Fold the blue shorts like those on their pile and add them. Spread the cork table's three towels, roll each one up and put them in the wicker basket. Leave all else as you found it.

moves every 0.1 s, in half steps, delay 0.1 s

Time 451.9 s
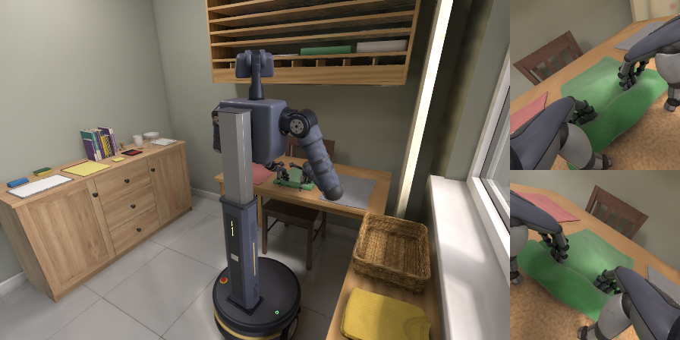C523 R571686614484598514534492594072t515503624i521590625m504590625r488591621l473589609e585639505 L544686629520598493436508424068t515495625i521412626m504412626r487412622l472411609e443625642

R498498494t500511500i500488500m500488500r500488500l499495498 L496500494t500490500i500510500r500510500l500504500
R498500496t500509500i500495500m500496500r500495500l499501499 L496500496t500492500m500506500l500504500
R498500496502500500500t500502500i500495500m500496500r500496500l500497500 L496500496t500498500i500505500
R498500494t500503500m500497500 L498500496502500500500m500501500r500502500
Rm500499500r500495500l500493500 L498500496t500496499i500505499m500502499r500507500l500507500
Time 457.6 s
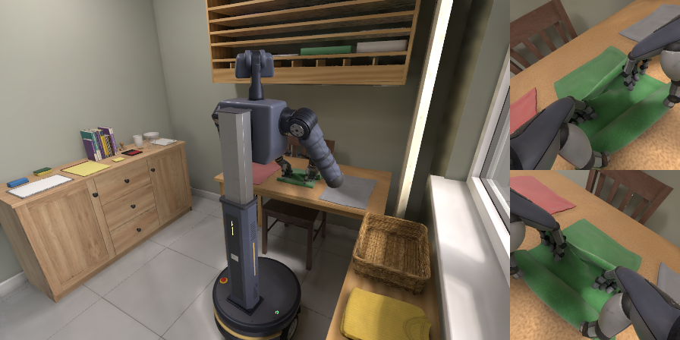C523 R580684628471595491534519592063t515510625i521584625m504591625r487592621l472586609e593636530 L551684644507595470437481425062t515490624i521417625m504410625r487409621l472414609e454616652

R494474490510500496500m500495500r500494501 L497474488508500494500m500505500r500505500
R485482481510500496500m500494500r500494500 L491482478508500496500m500505500r500506500
R481488471510500496500r500495500 L484490469510500496500
R480492469510500494500 L482494467510500494500
R487496481 L489496479506500496500
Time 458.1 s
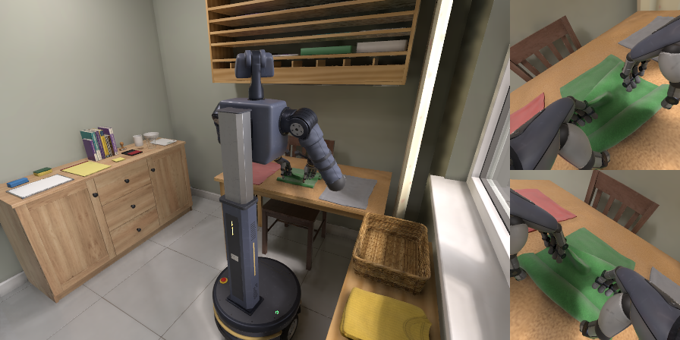C523 R577679624476597500534509593059t515510625i521584625m504584626r487585622l472586609e593636523 L549679639512597479436491424059t515490624i521417625m504416626r487415622l473414609e451616652

hold
L500502500
hold
hold
R494500496508500498500t500502499i500495500m500495499r500496500l500496500 L494498496506500496500t500496500i500504500m500505500r500504500l500505500
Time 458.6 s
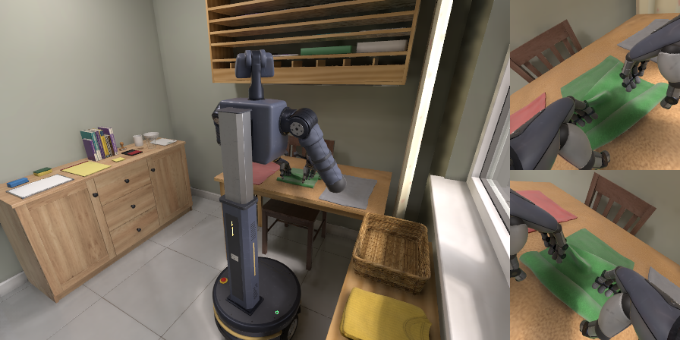C523 R576679623477597501534507594058t515510625i521584625m504584626r487584622l472586609e592637520 L548679638513597480436493424059t515490624i521417625m504416626r487416622l473414609e449617651

R490500495512500493500t500510499i500488500m500488499r500488500l500488500 L490500497512500493500t500488500i500512500m500512500r500512500l500513500
R490504493514500491500t500511500i500488500m500488500r500488500l500488500 L490504495514500493500i500512500m500513500r500512500l500513500
R494508492512500493500t500511500i500489500m500489500r500489500l500489500 L494506496512500493500t500489500i500511500m500511500r500512500l500505500
R498512492512500493500t500508500i500496500m500495500l500495500 L498510496512500493500t500497500r500506500l500504500
R500512494512500493500t500503500i500496500m500497500 L498514498512500493500t500497500
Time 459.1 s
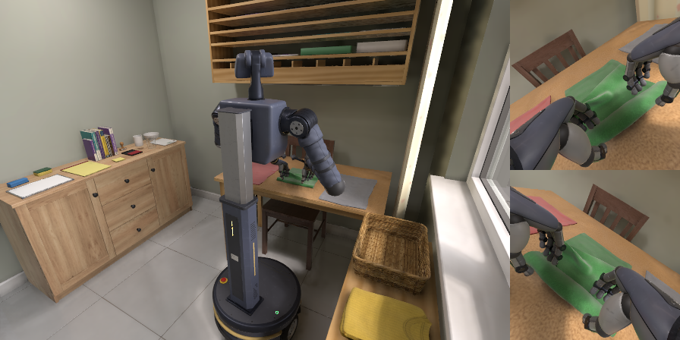C523 R574680621482598511534496594032t515522624i521569625m504569625r487570622l472571609e590638514 L546679637518598490436504423031t515477624i521431626m504431626r487430622l473427609e446619648

R498516494512500493500t500503500i500498500 L498516496512500493500t500501500l500503500
R498516494512500493500m500499500 L498516498512500493500t501495499i500503499m500502499
R498516494510500494500 L498516498510500494500t500497500i500501500m500500499
R498516494508500496500 L498516498508500494500t500497500i500502500m500501500
R498516496506500498500 L500516500i500499500m500499500e500504496
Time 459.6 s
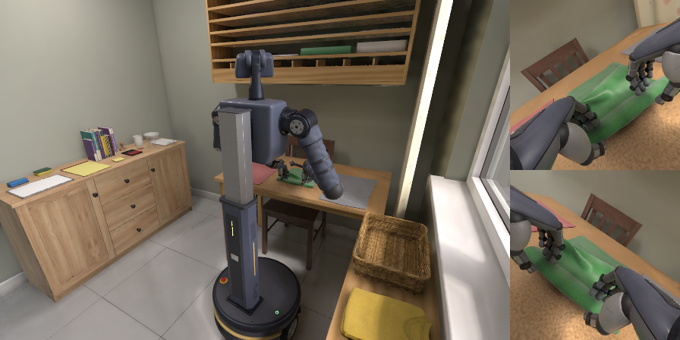C523 R574684620488597521534484593026t515526624i521567625m504567625r487568622l472570609e586639508 L546684637524597500436516424025t515474624i521434625m504433625r487432622l472430609e444623644

R500514498 L500514500502500500500i500499500
R500508500 L500508502
R500504500 L500506500
R500502500 L500502500
R500502500
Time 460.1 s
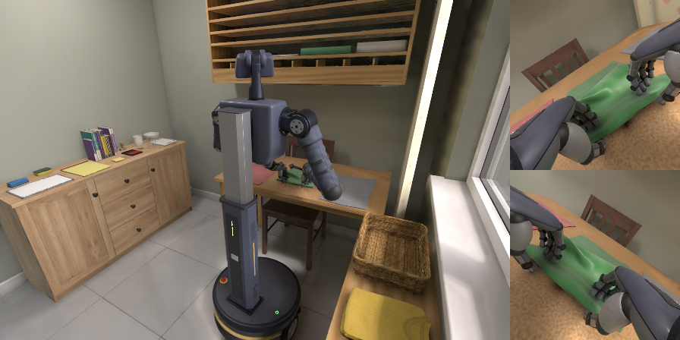C523 R574686620489597522534482593026t515526624i521567625m504567625r487568622l472570609e584640507 L546686637525597501437517425025t515473624i521433625m504433625r487432622l472430609e444624643

hold
Lr501501500
Rt500504500i500497500m500496500r500495500l500496500 Lt500496500i500504500m500503501r501505500l500504500
R502500502504500498500i500496500m500495500l500495500 L502500504504500498500i500505500m500504500r500506500l500505500
R504502504508500496500t500504500i500496500m500495500r500494500l500495500 L502502506510500496500t500496500i500505500m500505500r500506500l500505500
R504502504510500494500t500504500i500495500m500495500r500494500l500494500 L500502506510500494500t500496500i500505500m500505500r500506500l500505500
R504500504508500496500t500504500i500496500m500495500r500494500l500494500 L500500506508500496500t500496500i500505500m500504500r500506500l500505500
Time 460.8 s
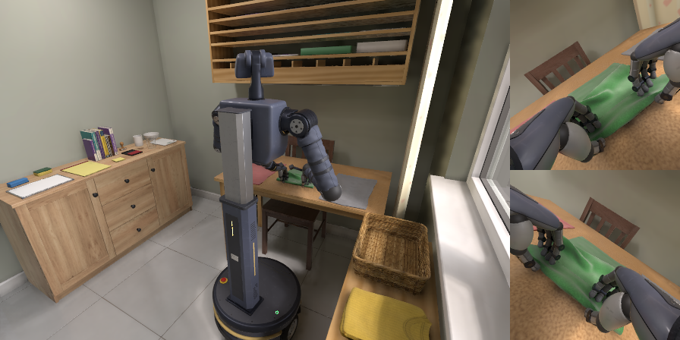C523 R575686621491596526533478592017t515531624i521563625m504562625r487562622l472565609e583640506 L547686638527596506437522426016t515469624i521438625m504438625r488438622l472435609e444624643

R506500508494500504500t500504500i500495500m500495500r500494500l501494500 L503500510494500504500t500496500i500505500m500505500r500506500l500505500
R508500510481500511500t500505500i500495500m500495500r500494500l501494500 L504498510481500511500t500496500i500505500m500505500r500506499l500505500
R508498510473500515500t499505500i500495500m500495500r500494500l500494500 L505498512473500515500t500496500i500505500m500505500r500506499l500505500
R504498506471500517500t499506500i500495500m500494500r500494500l500494500 L504498508471500517500t499495500i500506500m500505500r500506500l500505500
R502500504471500515500t500507500i500494500m500494500r500493499l500494500 L502498506471500517500t499494500i500506500m500506500r500505500l500505500e522472531
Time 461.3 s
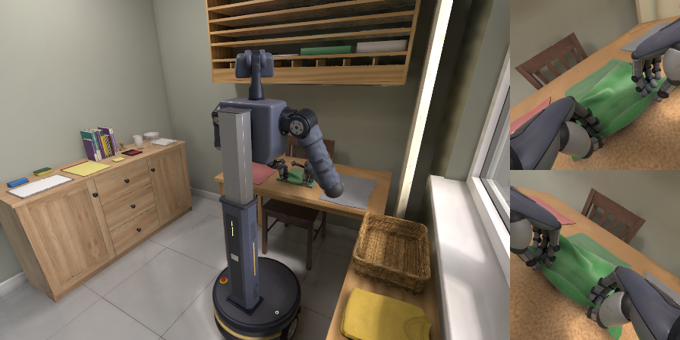C523 R576685622484598514534492594007t515535625i521556626m504556626r487554622l472555610e587639511 L547686640520598493436508424006t516465625i521445626m504444626r488446622l472443609e445622646

R502500504473500515500t500507499i500494499m500493499l500495500 L502498504473500515500t499493499i500507498m500506499r500506500l500505500
R502502502483500511500t500509499i500493499m500493499 L500500502482500509500t500490499i500507498m500507499l501505500
R500502498492500504500t500508498i499496499m500497499 Lt500492498i500504499m500502499
Rt500513496i499493498m500497498 Lt500486496i499506498m501503498
Rt501518494i499490497m500495497 Lt501482494i499509496m501505497l500501500
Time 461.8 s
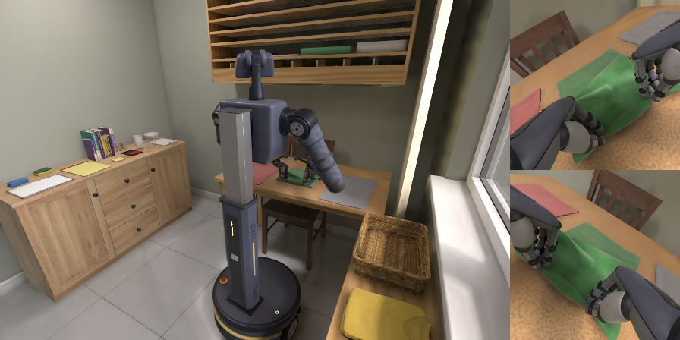C523 R576685622475597499534510594001t515537626i521553626m504552627r487548621l472549610e592637520 L547685640511597478436490424002t515465626i522449626m503448626r487452622l473450609e449617651

Rt501518494 Lt501480494i499510496
hold
hold
R498504494508500496500 L498502496508500496500
R494506490512500493500 L496504490514500493500
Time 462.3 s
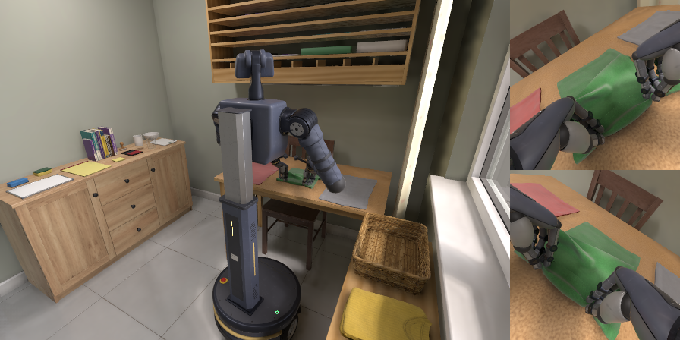C523 R576685622476597499534509594000t516537626i522552626m503551626r487548621l472549610e592637520 L547685640512597479436491424001t516464626i523448626m504448626r487453622l473451609e449617651

R491506486510500494500e497500474 L491504486
R491504482504500498500 L491504484
R489504479 L489504481
R487504477 L487502477500500500500
R483504473 L483502471
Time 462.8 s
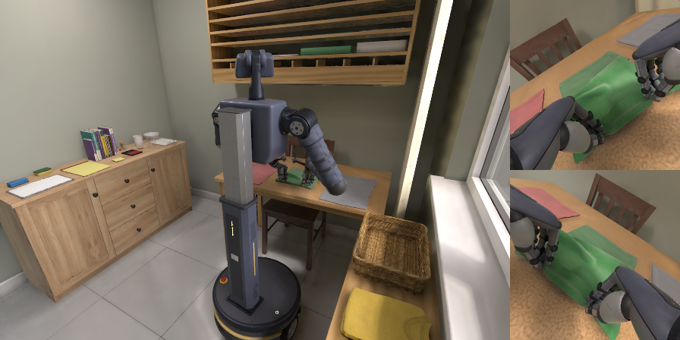C523 R574685619479598505534503594000t516537626i522552626m503551626r487548621l472549610e591637514 L545685636514598484436497424001t516463626i523448626m504448626r487452622l473451609e446619648

R482504469 L480504469
R482504467 L482502469
R480504465 L482504467e490504493
R480504467 L480502467e490504493
R480504467 L480502469e490506493
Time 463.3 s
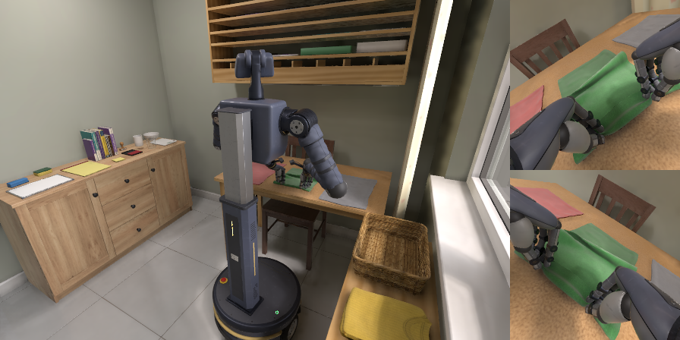C523 R569685611479598505534503594000t516537626i522552626m503551626r487548621l472549610e589637507 L541685629515598484436497424001t516463626i523448626m504448626r487452622l473451609e443621646

R483504471 L483502471
R487504473 L485502475
R487504477 L489502477
R489504481 L491504480
R491504484 L493504486
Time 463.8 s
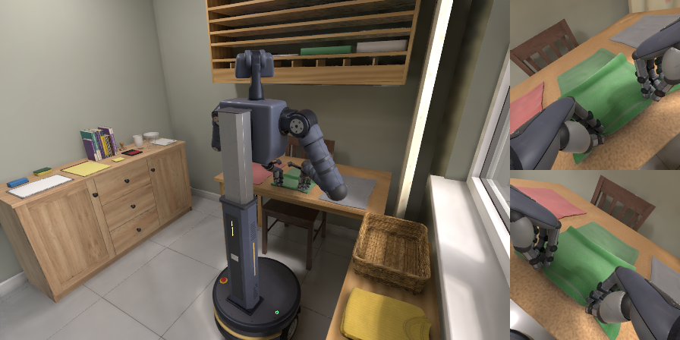C523 R566685605479598505534502594000t516537626i522552626m503551626r487548621l472549610e588637501 L537685622514598484436497424001t516463626i523448626m504448626r487452622l473451609e441623644

L494502490
R498504494
hold
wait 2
R496504490 L496502492
R491504484 L493502486
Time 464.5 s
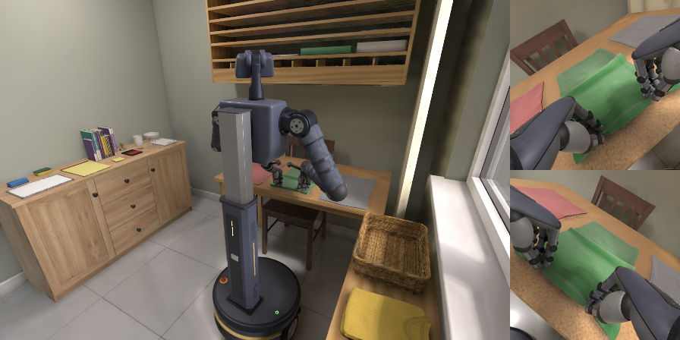C523 R565685603479598505534503594000t516537626i522552626m503551626r487548621l472549610e587636499 L536685621514598484436497424001t516463626i523448626m504448626r487452622l473451609e440623643

R489504481 L491502482
R489504481 L489502483
R491504482 L491502482
R491502484 L491502486
R494498490498500500500 L496496490498500500500
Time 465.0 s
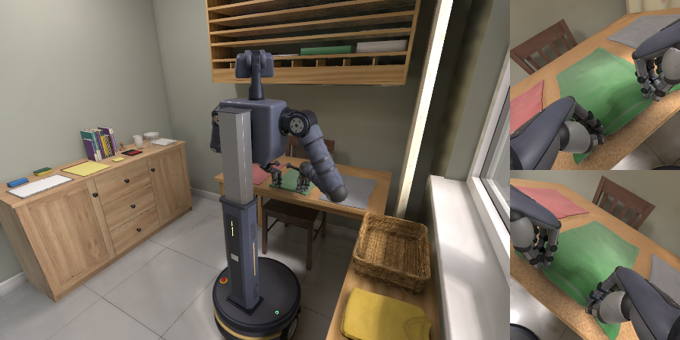C523 R563685600479598505534503594000t516537626i522552626m503551626r487548621l472549610e586636496 L534685617514598484436497424001t516463626i523448626m504448626r487452622l473451609e439624641

R498492494496500502500 L498490494496500502500
R500484500492500504500 L500482502492500504500
R504478506488500507500 L504478506488500505500e509482520
R504476510488500507500 L506478510488500507500
R504480510490500506500 L504482510488500507500
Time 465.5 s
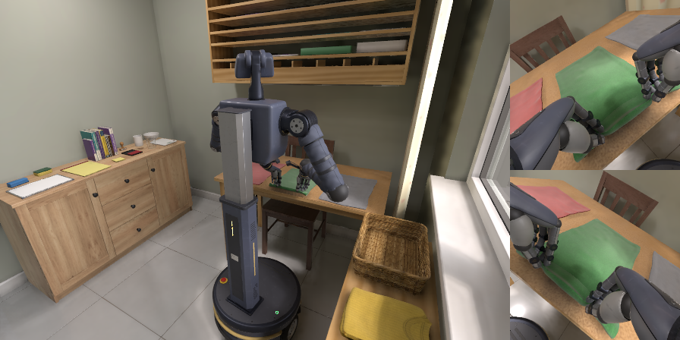C523 R562682598476597500534509594000t516537626i522552626m503551626r487548621l472549610e588636498 L534682616512597479436491424001t516463626i523448626m504448626r487453622l473451609e439622643

R502488506492500504500m501496498 L502488506
L500494502498500502500
R500498500
hold
hold
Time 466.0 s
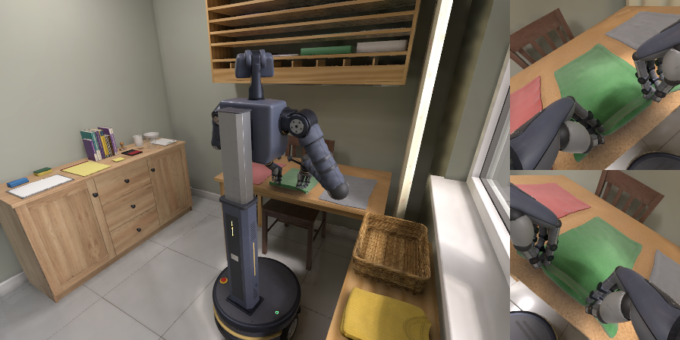C523 R563679599473596494534515593000t516537626i522552626m504551626r487548621l472549610e590636502 L534679617509596474436485424001t516464626i523448626m504448626r487453622l473451609e441620646

R502494504496500504500 L502494504494500502500
R504486508490500506500 L504488508490500506500
R511484515486500507500 L509484516486500509500
R513486521484500509500 L513486519484500509500
R515490527483500511500 L515488525482500509500
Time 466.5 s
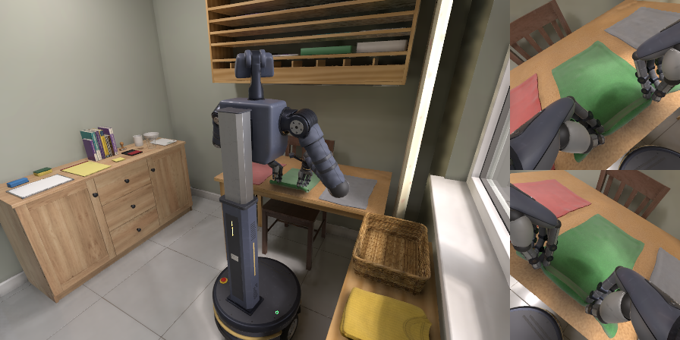C523 R564677602469594487533524591000t516537626i522551626m504551626r487547621l472549610e591636506 L535677619504594466437476426001t516464626i523448626m504448626r487453622l473451609e442618648

R517494529481500511500 L515494527481500511500
R518498531481500511500 L518500531481500511500
R520506533481500511500 L518506531481500511500
R518512531481500511500 L517512529481500511500
R517516529481500511500 L515516527481500511500
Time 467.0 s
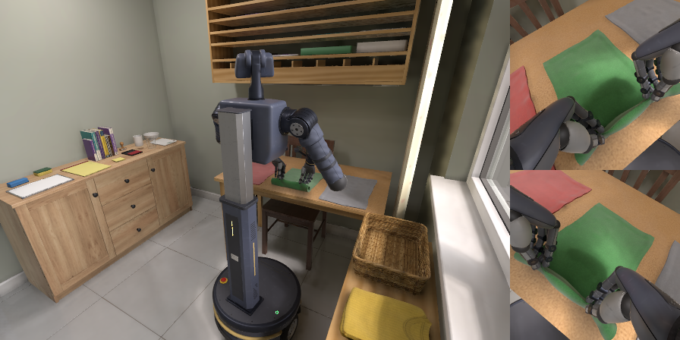C523 R568676609459586471530543585000t516537626i522551626m504550626r487547621l472549610e594636522 L539676626495586450441457432001t516464626i523448626m504448626r487453622l473451609e448614652

R515518525483500511500 L513516525483500511500
R513518523484500509500 L513518521484500509500e526494507
R511516519488500507500 L511518517486500507500
R509514514490500504500 L507514514490500504500
R504508506 L502508508
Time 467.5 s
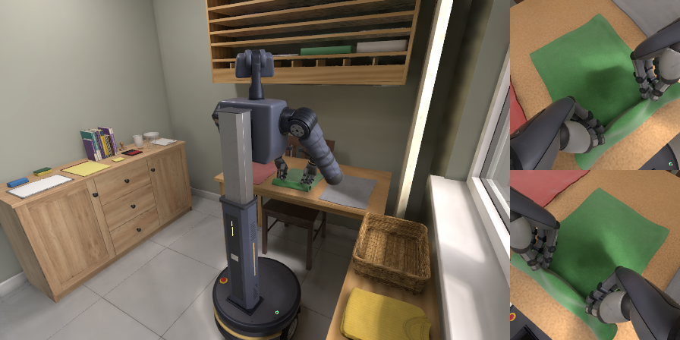C523 R572681615452577458525558578000t516537626i522551626m504550625r487547621l472549610e594634535 L543681632488577437445442440000t516464626i523448626m504448626r487453622l473451609e455613654

R502502502
hold
hold
R502502504506500496500 L502502502506500498500
R502504506510500494500 L502504506512500495500
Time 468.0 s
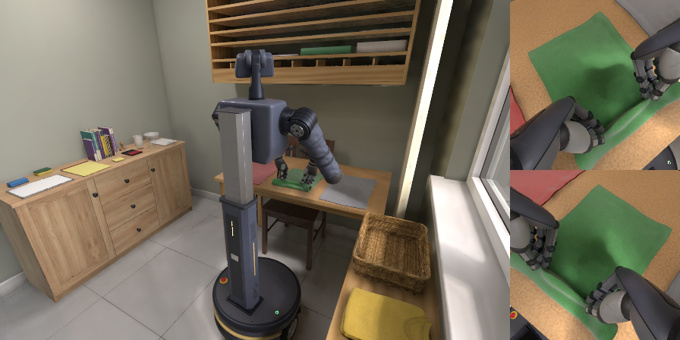C523 R572681616452577458525558577000t516537626i522551626m504550625r487547621l472549610e594634537 L543681633488577437445442440000t516464626i523448626m504448626r487453622l473451609e456613654

R502502504514500493500 L502504506514500493500
R504502504516500491500 L502502504514500491500
hold
hold
L500500502
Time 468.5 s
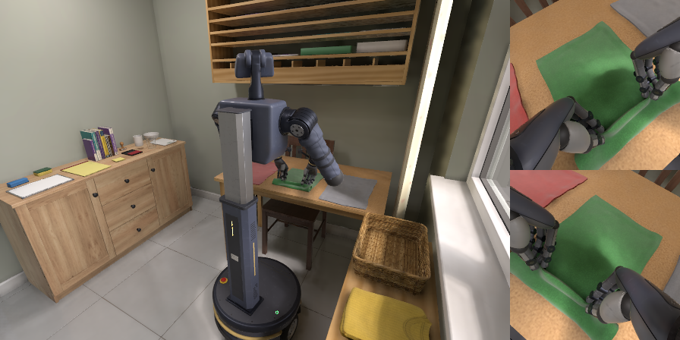C523 R573682617456583466528549583000t516537626i522551626m504550626r487547621l472549610e593635533 L544682634492583445442451435000t516464626i523448626m504448626r487453622l473451609e454614653

hold
R500500500502500500500 L500500502502500500500t501482494
R500502504508500496500t500509497i499501500m500503500r500506501l499506501 L502502504508500496500t500490496i498503499m500498499r499493501l498494501
R502502506514500491500t499494499i499513501m500511500r499514501l498517501 L504502504514500491500t500505498i499488500m500486500r499482501l498482501
R502502506517500489500t499482499i499522500m500522500r499521501l500522500 L504502504519500489500t499517499i500479500m500481501r500475500l500479501
